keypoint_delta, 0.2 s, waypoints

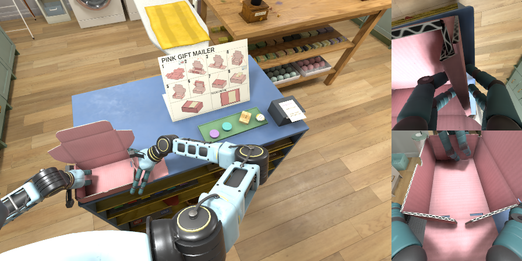R -244 802 340, -72 66 -19, -27 -1 96, 112, tips 18 -94 113, 19 93 114, -19 92 115, -19 -95 113. L -426 802 309, -6 91 41, -99 0 -14, 10, tips 25 21 131, 19 -5 130, -19 -2 127, -19 30 134. Base. Camera 1627, 2 83 56, 100 -2 0

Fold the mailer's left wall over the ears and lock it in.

R497501504505499495500503493t500501501i500501499m500502498r500501500 L500502500506500501497500500t500498500i500501500m500500500r500496499 B500500500
